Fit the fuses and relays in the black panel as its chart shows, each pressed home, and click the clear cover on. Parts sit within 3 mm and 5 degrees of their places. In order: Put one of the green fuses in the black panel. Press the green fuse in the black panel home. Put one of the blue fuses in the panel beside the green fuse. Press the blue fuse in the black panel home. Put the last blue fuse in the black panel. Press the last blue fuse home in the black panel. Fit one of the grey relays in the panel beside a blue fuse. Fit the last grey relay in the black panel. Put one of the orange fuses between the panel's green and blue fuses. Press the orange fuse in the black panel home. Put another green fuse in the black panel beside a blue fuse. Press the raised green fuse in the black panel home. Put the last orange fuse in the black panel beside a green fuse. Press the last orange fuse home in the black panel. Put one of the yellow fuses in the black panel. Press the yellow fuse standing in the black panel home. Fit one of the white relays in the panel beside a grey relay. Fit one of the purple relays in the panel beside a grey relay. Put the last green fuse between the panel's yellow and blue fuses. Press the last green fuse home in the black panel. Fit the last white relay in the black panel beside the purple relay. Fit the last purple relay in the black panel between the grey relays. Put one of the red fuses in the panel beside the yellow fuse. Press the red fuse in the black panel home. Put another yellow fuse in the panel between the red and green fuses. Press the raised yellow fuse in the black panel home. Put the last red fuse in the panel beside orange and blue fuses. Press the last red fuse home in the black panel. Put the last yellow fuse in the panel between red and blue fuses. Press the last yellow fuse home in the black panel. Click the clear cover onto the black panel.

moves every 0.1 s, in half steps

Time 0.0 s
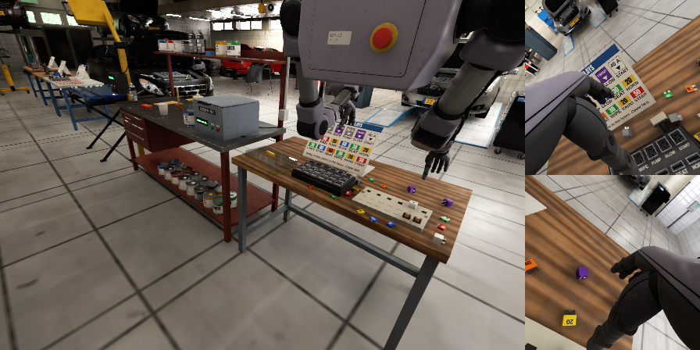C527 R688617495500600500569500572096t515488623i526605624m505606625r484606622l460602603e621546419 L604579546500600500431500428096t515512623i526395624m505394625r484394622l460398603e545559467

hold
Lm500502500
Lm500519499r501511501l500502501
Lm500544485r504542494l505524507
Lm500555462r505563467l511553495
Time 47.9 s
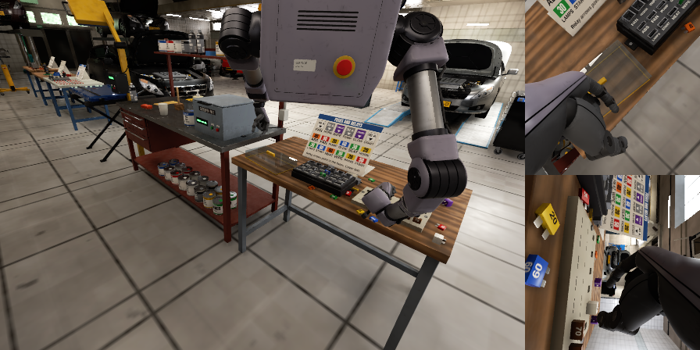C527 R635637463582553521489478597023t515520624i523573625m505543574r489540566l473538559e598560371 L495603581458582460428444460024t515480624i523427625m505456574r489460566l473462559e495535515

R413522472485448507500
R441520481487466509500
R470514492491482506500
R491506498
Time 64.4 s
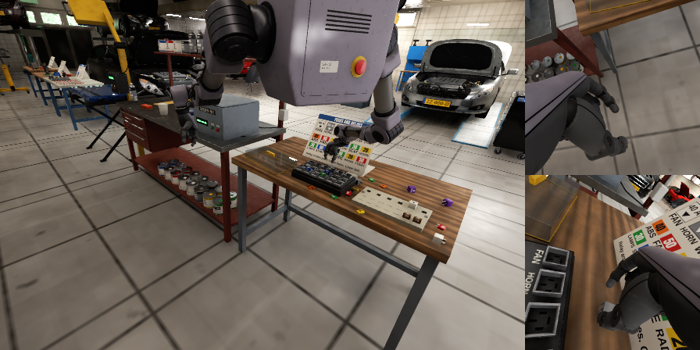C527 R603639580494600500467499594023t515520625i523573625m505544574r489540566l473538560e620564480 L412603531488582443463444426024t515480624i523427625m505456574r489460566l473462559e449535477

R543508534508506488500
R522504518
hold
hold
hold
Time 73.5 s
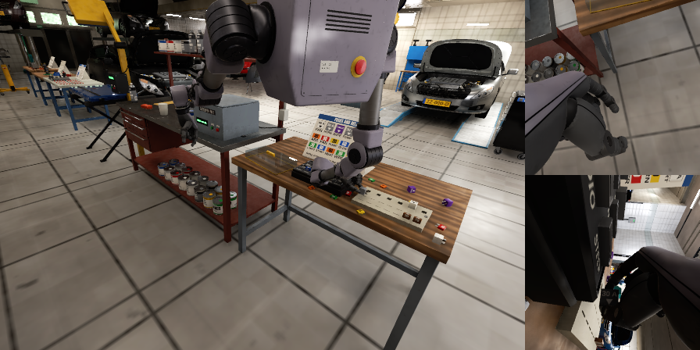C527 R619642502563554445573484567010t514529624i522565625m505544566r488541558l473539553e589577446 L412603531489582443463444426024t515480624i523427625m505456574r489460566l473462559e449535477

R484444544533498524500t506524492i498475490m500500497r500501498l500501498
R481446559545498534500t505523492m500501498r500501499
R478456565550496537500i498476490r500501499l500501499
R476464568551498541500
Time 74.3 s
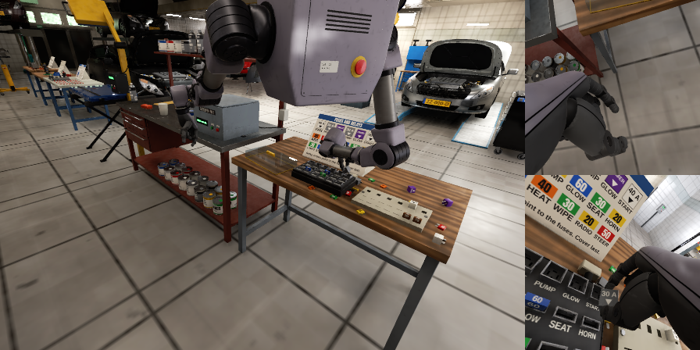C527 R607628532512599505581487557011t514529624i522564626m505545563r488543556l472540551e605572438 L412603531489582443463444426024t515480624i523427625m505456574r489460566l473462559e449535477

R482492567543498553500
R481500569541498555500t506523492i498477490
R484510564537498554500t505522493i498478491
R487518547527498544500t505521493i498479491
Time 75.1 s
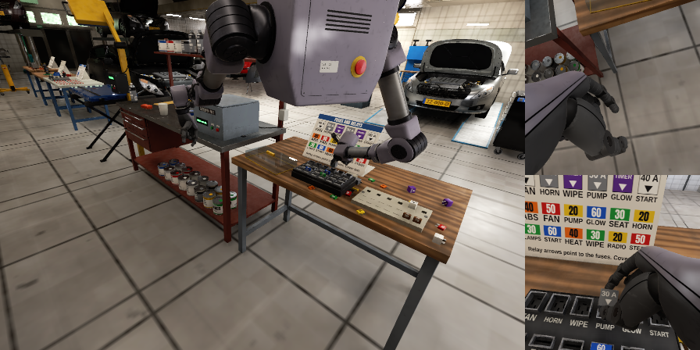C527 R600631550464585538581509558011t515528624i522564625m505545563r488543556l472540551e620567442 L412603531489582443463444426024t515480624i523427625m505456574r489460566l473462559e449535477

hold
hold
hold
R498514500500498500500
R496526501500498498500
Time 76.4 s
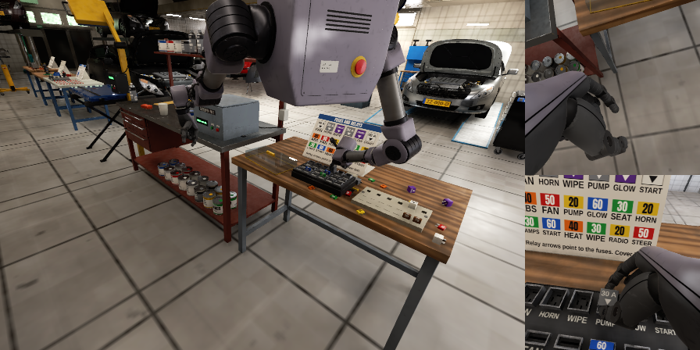C527 R600637551465586537581508558011t516528624i522564625m505545563r488543556l472540551e617568443 L412603531489582443463444426024t515480624i523427625m505456574r489460566l473462559e449535477

hold
hold
R500506500
R500510500
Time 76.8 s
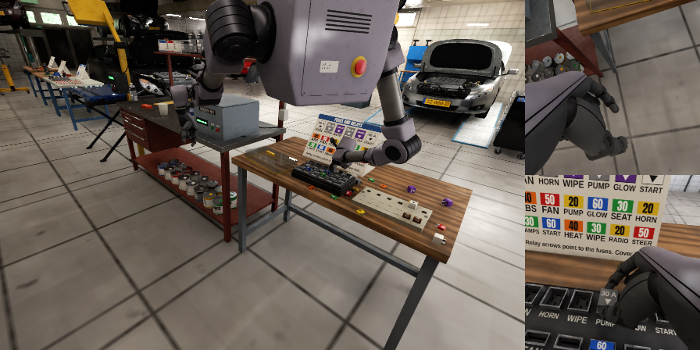C527 R600637551465586537581508559011t516528624i522564625m505545563r488543556l472540551e617569443 L412603531489582443463444426024t515480624i523427625m505456574r489460566l473462559e449535477

R500512498
R500516498500500500500
R500518498
R500520498
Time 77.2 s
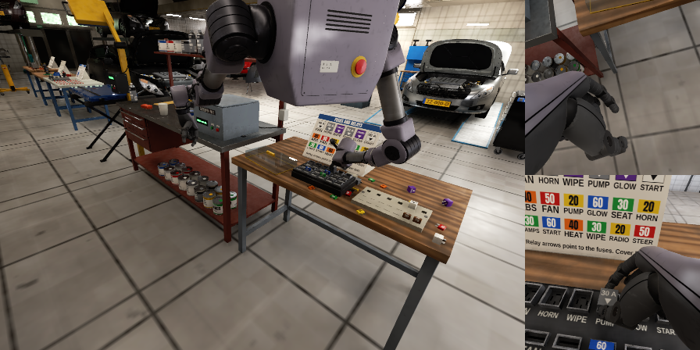C527 R600638551464585538580508559011t516528624i522564625m505545563r488543556l472540551e616569443 L412603531489582443463444426024t515480624i523427625m505456574r489460566l473462559e449535477

Rt503525492i498476490
Rt501526491i498475490
hold
R500512498
Rt503526491
hold
Rt502520494i498481493
R500510498t500507498i499493498
R500508498t500499500i500501500
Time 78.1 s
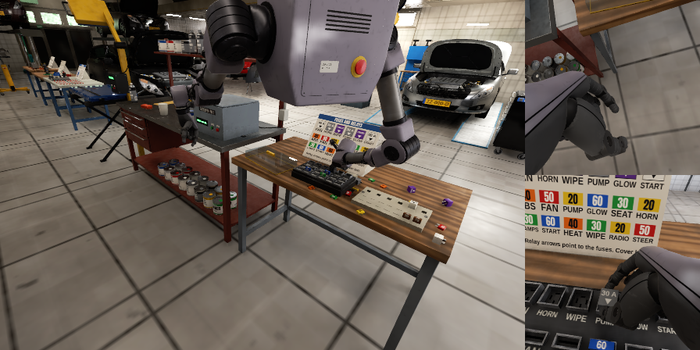C527 R600639551464586538581508559012t515528624i522565626m505545563r488543556l472540551e616569443 L412603531489582443463444426024t515480624i523427625m505456574r489460566l473462559e449535477

R500504498
R500500498
R500490500t500499500i500500499
R500480500t500497500i500502500
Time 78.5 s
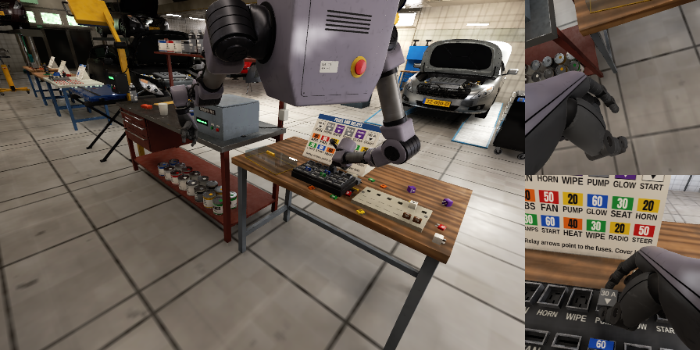C527 R600638550465586537581508558015t515526624i522567625m505545563r488543556l472540551e616569443 L412603531489582443463444426024t515480624i523427625m505456574r489460566l473462559e449535477

R500468500t500496500i500503500
R504462499498502498500m500500501
R522468496487510484500m500499505r500498504l500499504
R541478492472520469500m500500506r500497506l501498505
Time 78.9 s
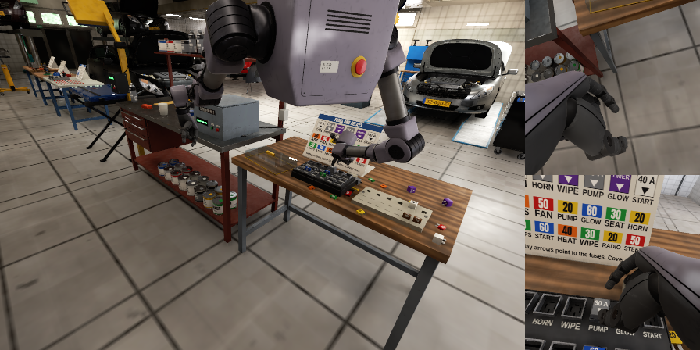C527 R604631549474591533584505554019t515523624i523570626m505544566r488542558l473539553e619567443 L412603531489582443463444426024t515480624i523427625m505456574r489460566l473462559e449535477

R553488490460526461500m500500506r500497507l501498506
R563498488451530458500m500500506r500499506l500499504
R567508489446532461500m500499505l500500503
R567514489442534464500
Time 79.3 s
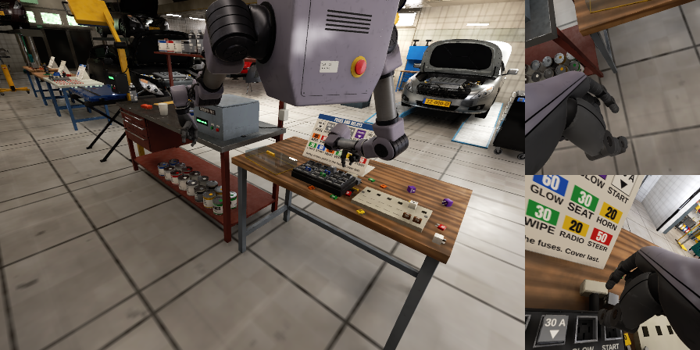C527 R619632545505600500594496533019t515522624i523570626m505544573r489540565l473538559e614571456 L412603531488582443463444426024t515480624i523427625m505456574r489460566l473462559e449535477

R570518491439534469500l500500501
R568524491439532477500
R552524494452524485500
R533522494468516490500
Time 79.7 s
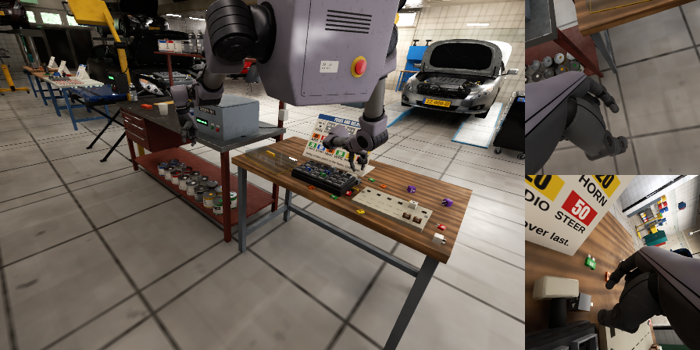C527 R632636542515590460598491516019t515522624i523570626m505543574r489540566l473538559e606571477 L412603531488582444463444426024t515480624i523427625m505456574r489460566l473462559e449535477

R515514495483508495500
hold
hold
hold
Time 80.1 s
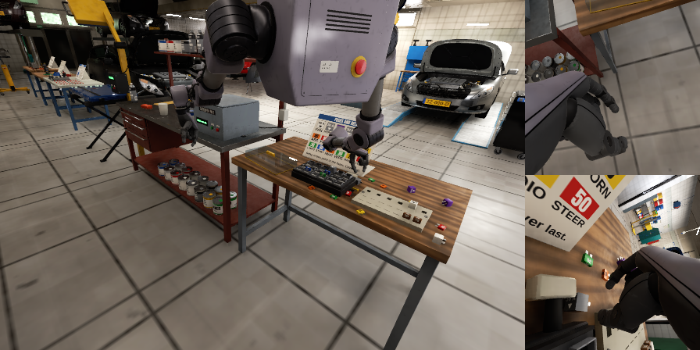C527 R633637542515588455599491514019t515522624i523570626m505543574r489540566l473538559e604570482 L412603531489582443463444426024t515480624i523427625m505456574r489460566l473462559e449535477

R502514500500502500500t500499500i500502500
R502528500
R500538500500502500500i500501500
R498542500
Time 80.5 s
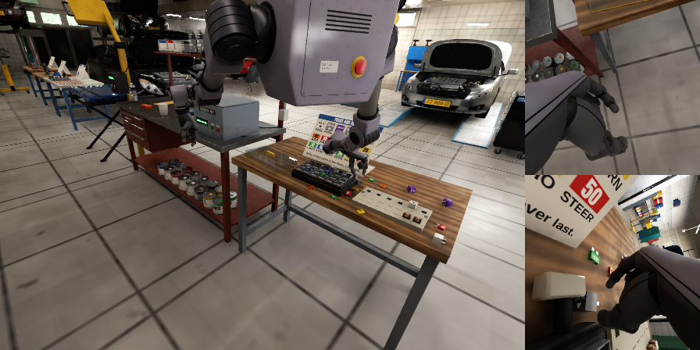C527 R633644541514588455599491513021t515522624i523572626m505543574r489540566l473538559e601570484 L412603531488582443463444426024t515480624i523427625m505456574r489460566l473462559e449535477

R498538500
R500532500
R500524502
R500518500
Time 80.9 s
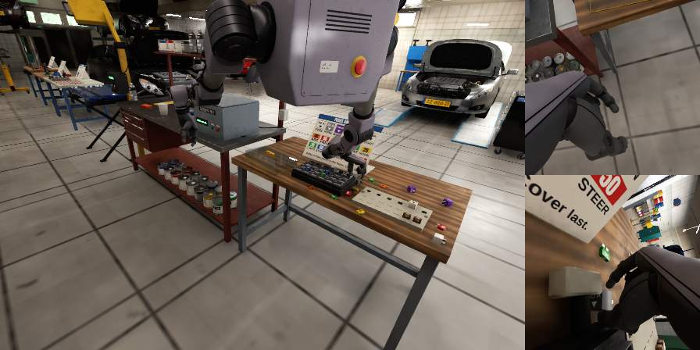C527 R633650542514588455599491513021t515522624i523572626m505543574r489540566l473538559e596570488 L412603531488582443463444426024t515480624i523427625m505456574r489460566l473462559e449535477

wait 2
Rt500499500
hold
Rt500502500i500498500
Rt499505500i499495500
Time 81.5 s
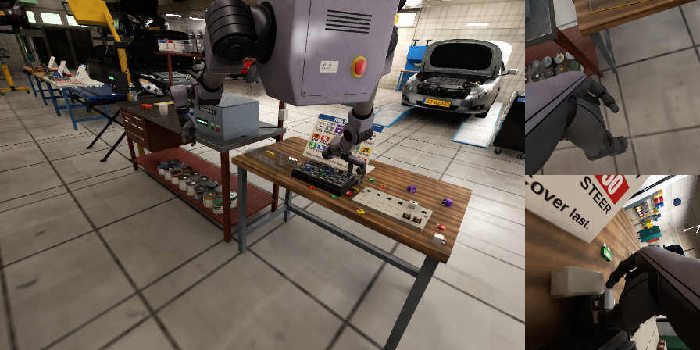C527 R633651542514588455599491513020t516522624i523571626m505543574r489540566l473538559e596570489 L412603531489582443463444426024t515480624i523427625m505456574r489460566l473462559e449535477

hold
Rt500505499i500495499
Rt501511498i499489497m500500498r500500498l500500498
Rt502518495i499482494m500500497r500500497
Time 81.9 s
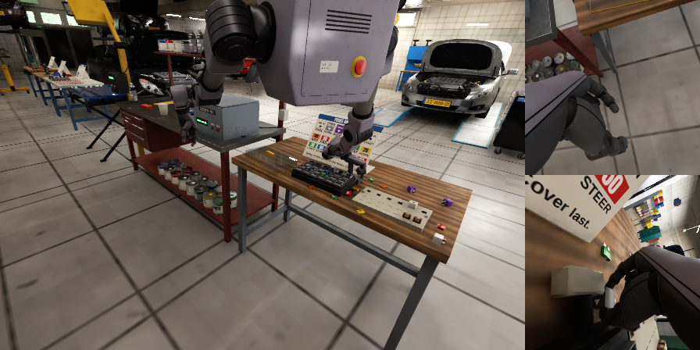C527 R633651542514588455599491513014t515526624i522567625m505543574r489540565l473538559e596570489 L412603531489582443463444426024t515480624i523427625m505456574r489460566l473462559e449535477

Rm500500497l500500497
R500494500i499484495m500500497r500500497
R500486500t503514497i499486496m500500497r500500497l500500498
R500476500t503512497i499487496m500500497l500500498
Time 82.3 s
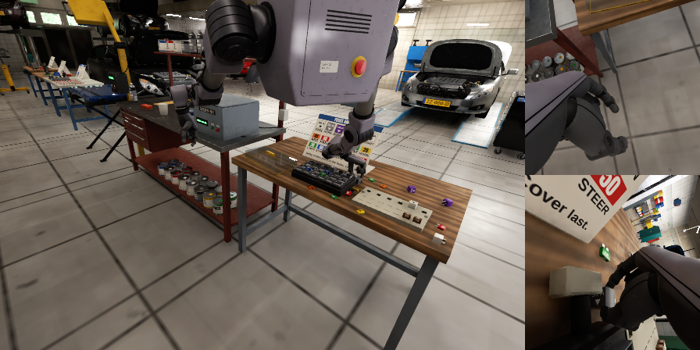C527 R633649541514588455599491513012t514528624i522566625m505543569r489540561l473538556e597570487 L412603531489582443463444426024t515480624i523427625m505456574r489460566l473462559e449535477

R500466498500498500500t502511498i499488497m500500497r500501497l500500498
R500448480500492498500t501509498i499490497m500500497l500501498
R499430453500484498500t501507498i499492498m500500497r500501497l500501498
R498434417500472498500t502505499i500494499r500501498
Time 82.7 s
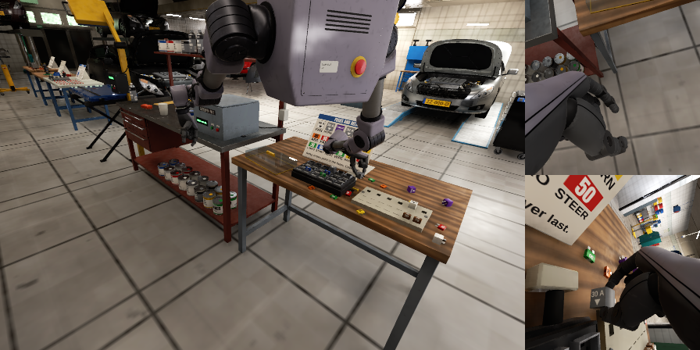C527 R633638537518588457598490519012t514527624i522566625m505544565r488541558l473538553e606572475 L412603531489582443463444426024t515480624i523427625m505456574r489460566l473462559e449535477

R499448388500460498500t502504499i500496499m500501499r500501499l500501499
R498478370498456500500m500501501r500501501l500501500
R498508370496458503500t500504499r500500502l500500501
R497540397498468502500t500505499i499494499m500500502
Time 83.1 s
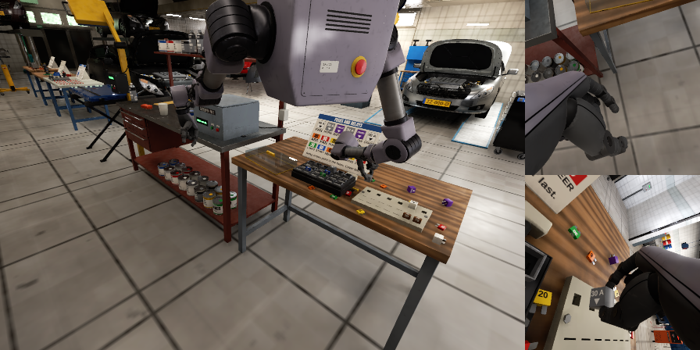C527 R633632511531588464587490549014t515527624i522567626m505544565r488542558l472539553e618567441 L412603531489582443463444426024t515480624i523427625m505456574r489460566l473462559e449535477

R499560431500480502500t500507499i499492498m500500501
R500556465500490502500t501508499i499491498m500500499r500500499l500501499
R500544488i499492498m500500498r500501498
R500528500t501506499i499494499
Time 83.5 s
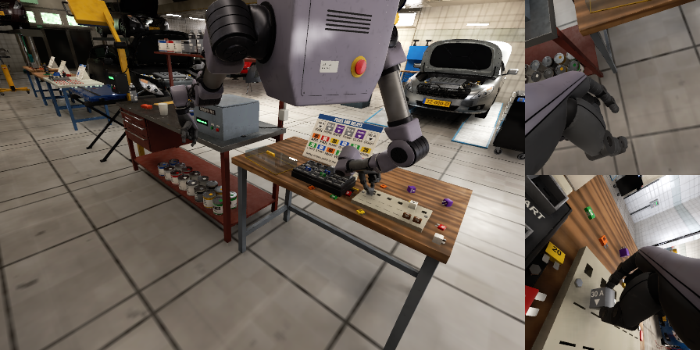C527 R632644501533588467581490557013t515527624i522566626m505544565r488542558l472540552e615567432 L412603531489582443463444426024t515480624i523427625m505456574r489460566l473462559e449535477

R498518500t501505499i500495499r500500501
Rt501504499i500496499m500500502r500499502l500499501
Rt501503499i500497499m500500503r500499503l500499502
Rt501502499m500499504r500499503l500499503
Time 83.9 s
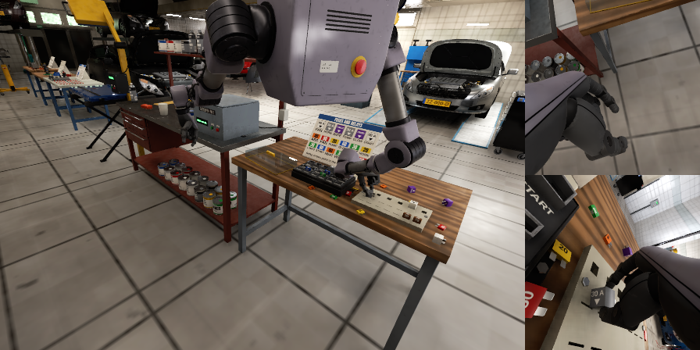C527 R632646502533588467582490557014t515527624i522567626m505544566r488542559l473539553e614567433 L412603531489582443463444426024t515480624i523427625m505456574r489460566l473462559e449535477

Rt501502500m500499503r500499503l500499503
Ri500498500
Rt500501500i500499500m500501499r500500499l500500499
Rt500500499i500501500m500501498r500501498
hold
Rt500499500i500501500
Rt500499500i500501500
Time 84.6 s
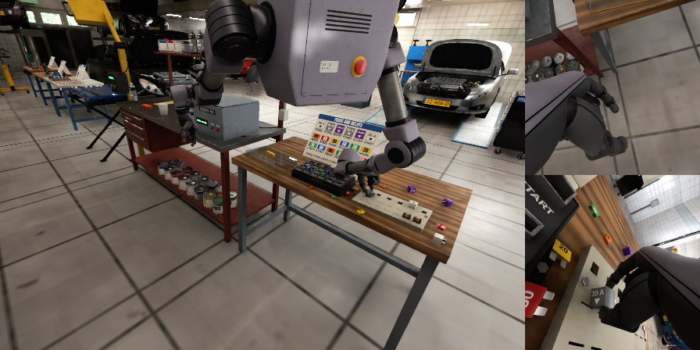C527 R632646501533588467582491557016t515525624i522568626m505544567r488542560l473538554e614567432 L412603531489582443463444426024t515480624i523427625m505456574r489460566l473462559e449535477

Rt500497500i500503500
Rt500495500i500505500m500500502r500499502l500500501
Rm500499504r500499504l500499503
Rm500499505r500499505l500499504
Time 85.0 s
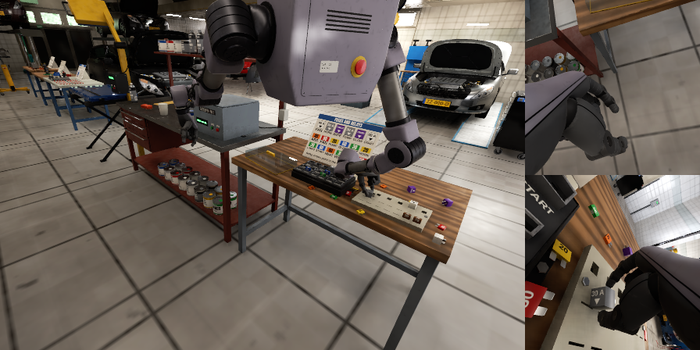C527 R632646501533588467582491557023t515521624i523573626m505544570r489541563l473538556e614567432 L412603531489582443463444426024t515480624i523427625m505456574r489460566l473462559e449535477

Rm500500504
Rm500500503l500500502
R500500502498498498500r500500501
R496504503489490486500l500500501
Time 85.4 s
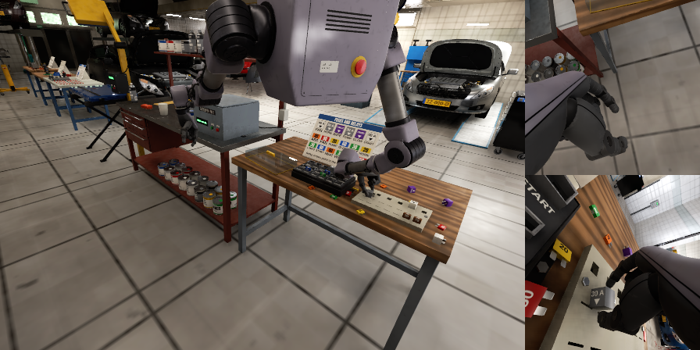C527 R633646502535587466581490558023t515520624i523573626m505543574r489540565l473538559e614568433 L412603531489582443463444426024t515480624i523427625m505456574r489460566l473462559e449535477

R491508504481482473500
R485512505471474463500
R485512507467470457500
R485512505470470459500
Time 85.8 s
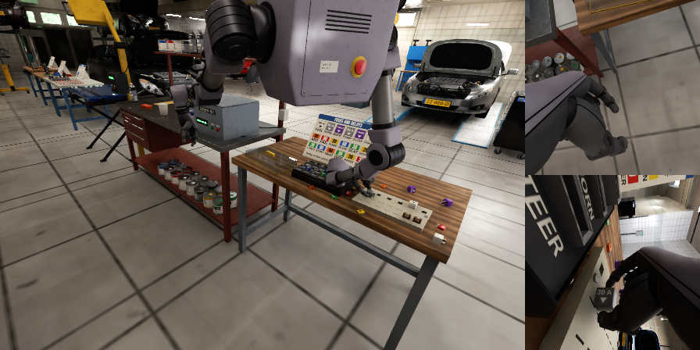C527 R631648503565565459563484576023t515520624i523573626m505543574r489540566l473538559e602573438 L412603531488582443463444426024t515480624i523427625m505456574r489460566l473462559e449535477

R488512502473476466500
R494506501484486481500
R498502502495494493500
hold
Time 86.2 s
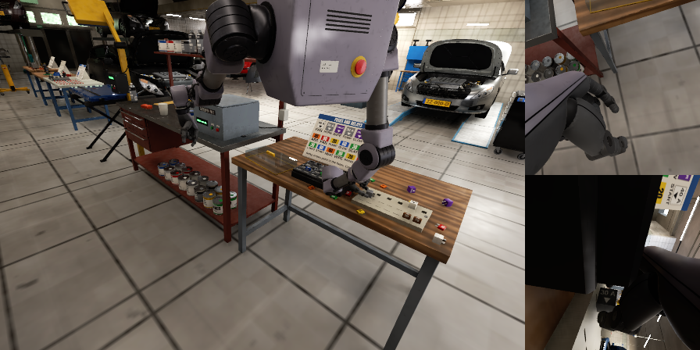C527 R630648503576551460554485583023t515520624i523573626m505543574r489540566l473538559e596575441 L412603531489582443463444426024t515480624i523427625m505456574r489460566l473462559e449535477

R500500500
Rt501501501i500497500
Rt500504500i499494499
Rt500508500i499491500
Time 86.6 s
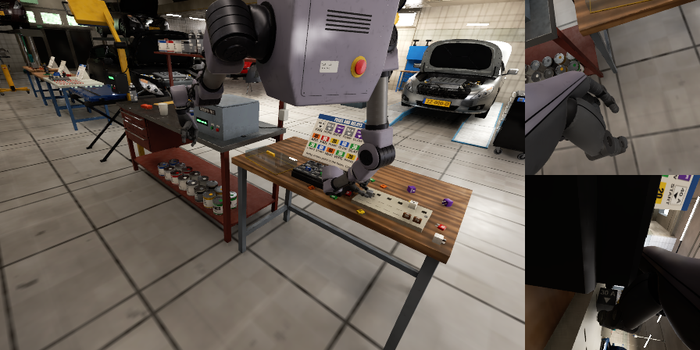C527 R630648503576551460554485583019t515522624i522569625m505543574r489540566l473538559e596575441 L412603531489582443463444426024t515480624i523427625m505456574r489460566l473462559e449535477

Ri500495500
Ri499495500
Rt501503499i500494498
Rt502517495i499482493m500500498r500500498l500500498
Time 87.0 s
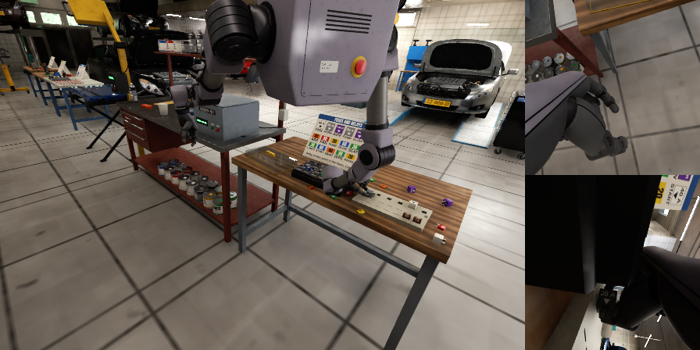C527 R630648503576551460554485583013t515526624i522564625m505543574r489540566l473538559e596575441 L412603531489582443463444426024t515480624i523427625m505456574r489460566l473462559e449535477

Rt503529489i497471487m500500497r500500497
Rt504534486i497469485m500500497l500500497
Rm500500497r500500497
Rt508533487i497469485m500500497r500500497l500500498
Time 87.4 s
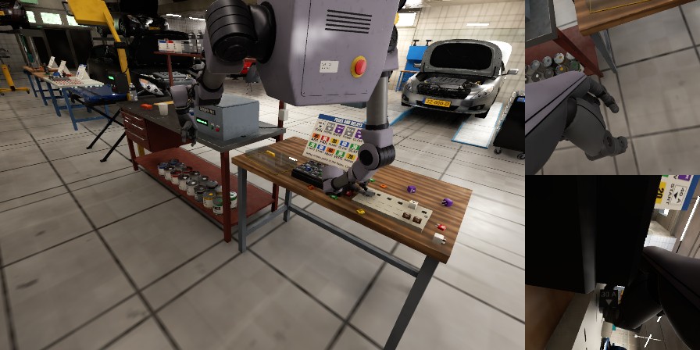C527 R630648503576551460554485583009t510529623i522563625m505543570r489540562l473538556e596575441 L412603531489582443463444426024t515480624i523427625m505456574r489460566l473462559e449535477

R500494500t509531488m500500497l500500498
R500486500t510530489i498470486m500500497r500501497l500500498
R502478500t510528489i498473487m500500497l500501498
R498468502502500502500t509526491i498474489m500500497r500501497l500501498
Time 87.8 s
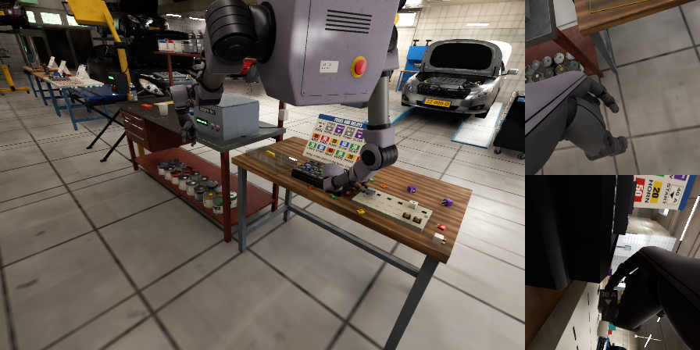C527 R630645503576552460554485583010t512528624i522563625m505543566r488541558l473538554e597575439 L412603531489582443463444426024t515480624i523427625m505456574r489460566l473462559e449535477

R486446521510502512500t508525491i498476489m500500497l500501498
R468428547521504524500t507524492i498476490m500501498r500501498l500501498
R452430568531506537500i498477490
R444442580539506543500t506523492m500501499r500501499l500501499
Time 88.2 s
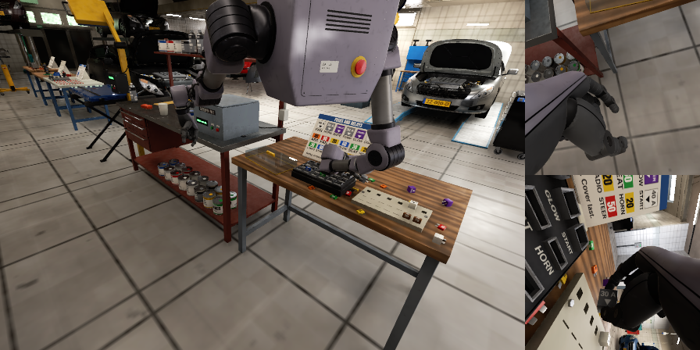C527 R621631515561574470560482578011t513528624i522563625m505544563r488542556l472539551e601573436 L412603531489582443463444426024t515480624i523427625m505456574r489460566l473462559e449535477

R439450587542508549500i498477491l500501499
R436458592545508553500
R436470594545508555500i498478491
R436478594543510557500
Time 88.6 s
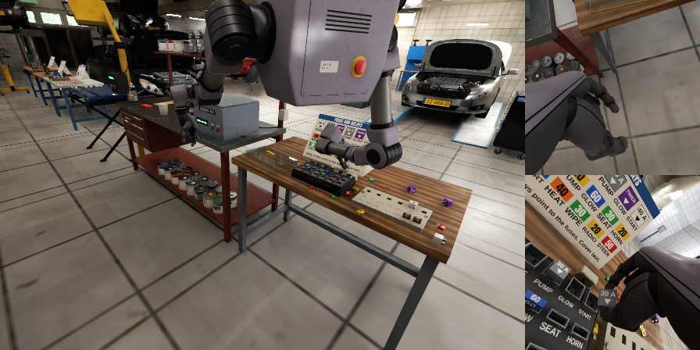C527 R606624536524597497572485568011t514528624i522564625m505545563r488543556l472540551e602574442 L412603531489582443463444426024t515480624i523427625m505456574r489460566l473462559e449535477

R438488591541510557500
R438496591542510559500
R438512589540508560500
R441524587538508558500
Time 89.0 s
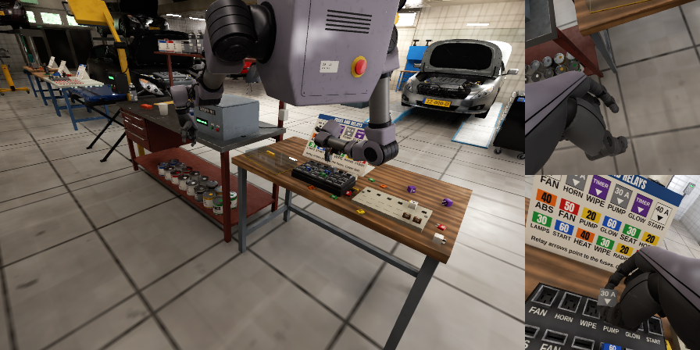C527 R590625557481595526580500560011t514528624i522564625m505545563r488543556l472540551e603574450 L412603531488582443463444426024t515480624i523427625m505456574r489460566l473462559e449535477

R456534566527506546500
R473540540518504529500
R487530519509502515500t506522493
R496514503
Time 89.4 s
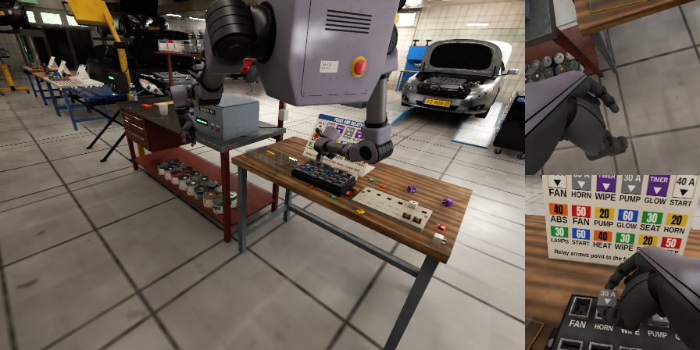C527 R584631566464586537581509558011t514528624i522564625m505545563r488543556l472540551e601575455 L412603531488582443463444426024t515480624i523427625m505456574r489460566l473462559e449535477

hold
hold
hold
Rt505524492i498477490
R500506500
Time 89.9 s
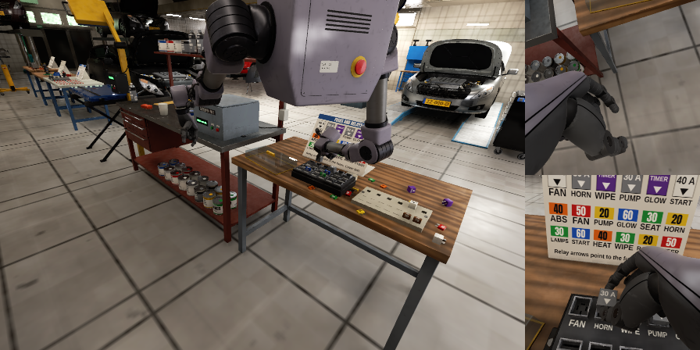C527 R584631566465586537581509558011t515527624i522564625m505545563r488543556l472540551e601575455 L412603531489582443463444426024t515480624i523427625m505456574r489460566l473462559e449535477

R498520502
R496526503t506525492i498476490
R496520503
R500512500
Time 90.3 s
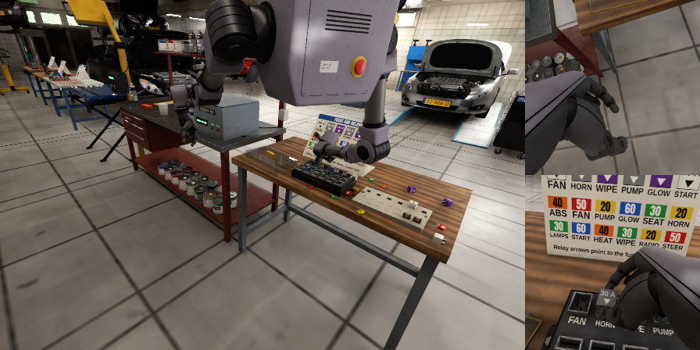C527 R583636566465586537581509558012t515527624i522563625m505545563r488543556l472540551e599576456 L412603531488582443463444426024t515480624i523427625m505456574r489460566l473462559e449535477

hold
R502504500
R500506500
R500506500
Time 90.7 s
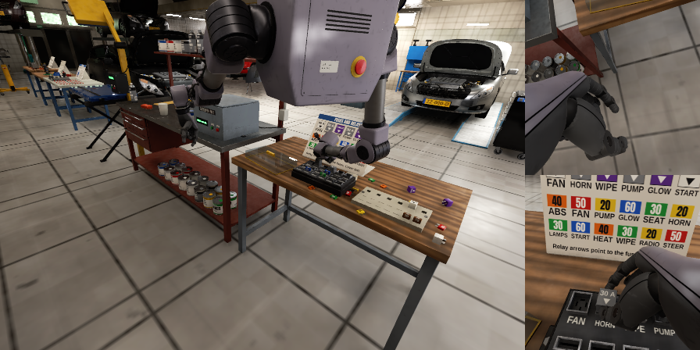C527 R584637566465586537581508558012t516527624i522563625m505545563r488543556l472540551e599576456 L412603531489582443463444426024t515480624i523427625m505456574r489460566l473462559e449535477

R500506498
hold
Rt504524492
hold
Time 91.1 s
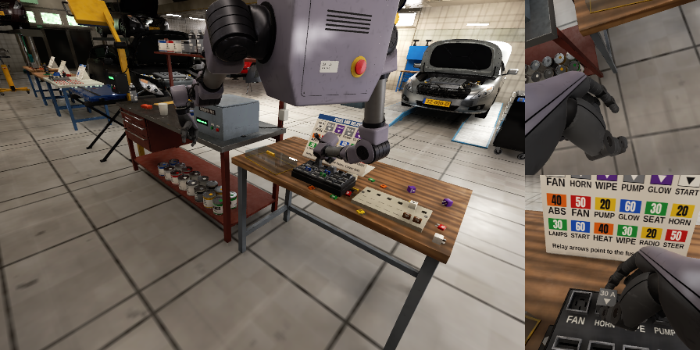C527 R584637566465586537581508558011t515528624i522564625m505545563r488543556l472540551e599576456 L412603531489582443463444426024t515480624i523427625m505456574r489460566l473462559e449535477

R500504498
R500506498
R500510498
R500514498i498477491
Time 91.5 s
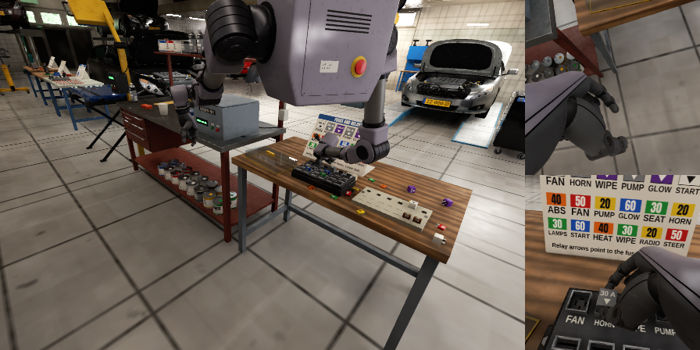C527 R584638566465586537581508558011t515527624i522563625m505545563r488543556l472540551e599576456 L412603531489582443463444426024t515480624i523427625m505456574r489460566l473462559e449535477

R500516498
R500518498
R500518498
hold
R499516496t503525492i498476490
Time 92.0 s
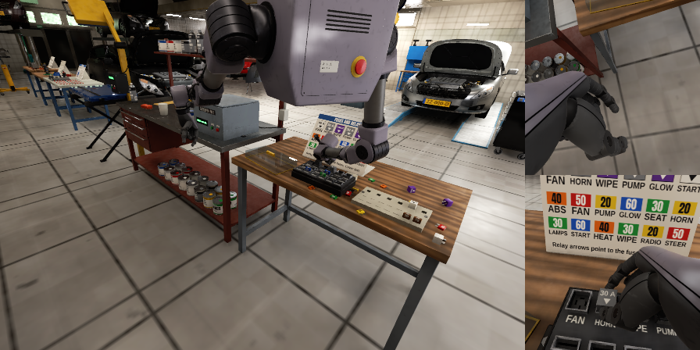C527 R584639567464585538581508558012t515527624i522563625m505545563r488543556l472540551e598576457 L412603531489582443463444426024t515480624i523427625m505456574r489460566l473462559e449535477

hold
Rt503526491i498475489
hold
hold
Rt502515496i499486495
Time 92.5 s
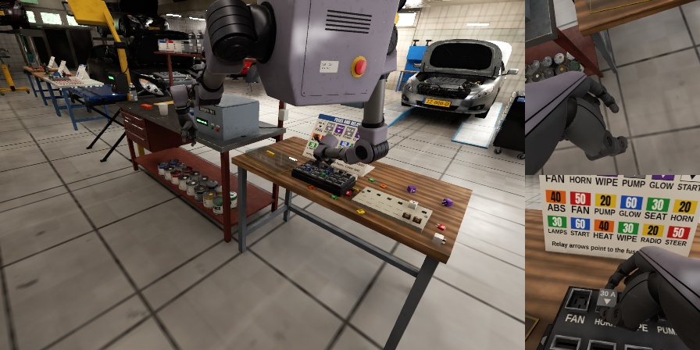C527 R584639567464586538581508558012t514527624i522563625m505545563r488543556l472540551e598576457 L412603531489582443463444426024t515480624i523427625m505456574r489460566l473462559e449535477

R499506496t500501500i500499500
R499504496t500499500i500501500
R500500498
R500490498t500499500i500500499
R500480500t500499500
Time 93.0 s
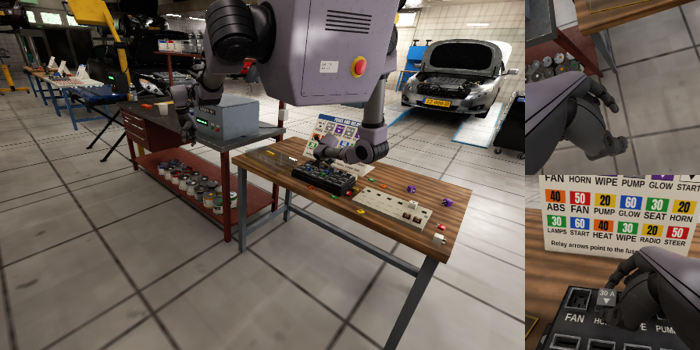C527 R584639566465586537581509558015t514526624i522566625m505545563r488543556l472540551e598576457 L412603531489582443463444426024t515480624i523427625m505456574r489460566l473462559e449535477

R500470500t500496500i500502500
R507462497500500498500
R544470484493502495500t500498500i500503500m500499504r500498504l500499503
R585482467484506493500t501500500i500502500m500498507r500499505l500499504
